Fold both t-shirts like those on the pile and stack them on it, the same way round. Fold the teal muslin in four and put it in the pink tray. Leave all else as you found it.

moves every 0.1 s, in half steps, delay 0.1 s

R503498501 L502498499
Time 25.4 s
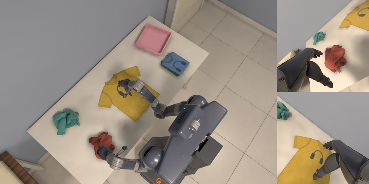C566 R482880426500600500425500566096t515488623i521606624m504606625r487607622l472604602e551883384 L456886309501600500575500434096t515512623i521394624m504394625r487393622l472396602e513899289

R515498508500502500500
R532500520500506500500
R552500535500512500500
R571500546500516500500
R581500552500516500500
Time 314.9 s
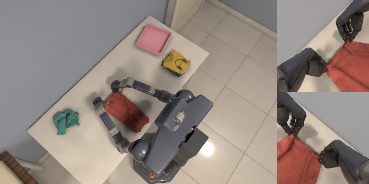C566 R460921442490599489411496545000t516537625i521551626m504548625r488547621l472549610e561894419 L435922413510599510548504412001t515466625i521450625m503449626r488453621l473451609e482897324

R503498496
hold
hold
R510488493 L510488493
R520476486502500504500 L520476486503500501500
R529466477503500505500 L529468477505500502500
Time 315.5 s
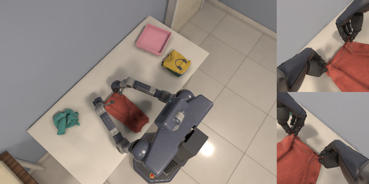C566 R461920441491599489410497544000t516537625i521551626m504548625r488547621l472549610e562895418 L436920412510599509548503412001t515466625i521450625m503449626r488453621l473451609e482897323

R535462472503500505500 L534462470506500504500
R539462470503500507500 L540462467506500504500
R542466468503498507500 L542466467506500504500
R543470466505498506500 L542468467506500504500
R543472466503500507500 L543470466506502504500
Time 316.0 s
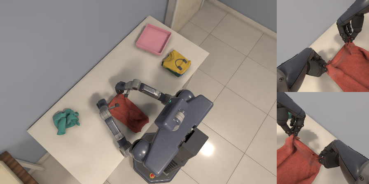C566 R470910434484598492411489544000t516537625i521551626m504548625r488547621l472549610e569899412 L445911405507599516548510413001t515466625i521450625m503449626r488453621l473451609e489901317

R545472465503500507500 L545474465506502504500
R547476464503500505500 L547478464508500503500
R547480464503500507500 L548480461509500505500
R548484461503500507500 L548484461507500505500
R550492460503500507500 L548490461506500504500
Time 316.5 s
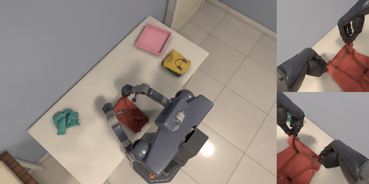C566 R482903424477597496412481544000t516537625i521551626m504548626r488547621l472549610e578905399 L457904395503597523547519414001t515466625i521450625m503449626r488453621l473451609e500905309

R550498460503500507500 L548498461506500504500
R549506463503500507500 L548506461506500504500
R549512463503500507500 L549510463508502503500
R549516463503500505500 L549516463506502504500
R547518464503500505500 L548520461506500504500
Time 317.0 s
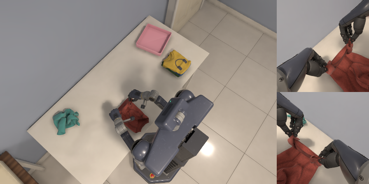C566 R495904414470595499414473543000t516537625i521552626m504548625r488547621l472549610e588905371 L470904385500596530546526415001t515466625i521450625m503449626r488453621l473451609e519906296

R544522463503498507500e542448380 L547522464506500504500
R545526465503498507500e548440392 L545524465506500504500
R546530467503500507500e566440426 L543528466506500504500
R543532466503500507500e578442454 L542532468508500503500
R541536469503500505500e573444467 L539538470508500503500
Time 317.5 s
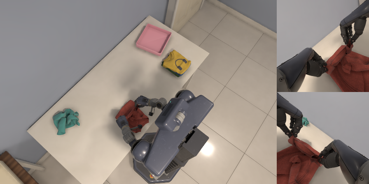C566 R507910404463593502416466541000t516537625i521552626m504548625r488547621l472549610e601891342 L482910375496594535545533417001t515466625i521450625m503449626r488453621l473451609e542896280

R536542474502500504500 L535542472506500504500
R532546474503500505500 L532546474504500503500
R529546477 L529546477504500503500
R523538482504502503500 L523538482504500503500
R514528489 L514526487
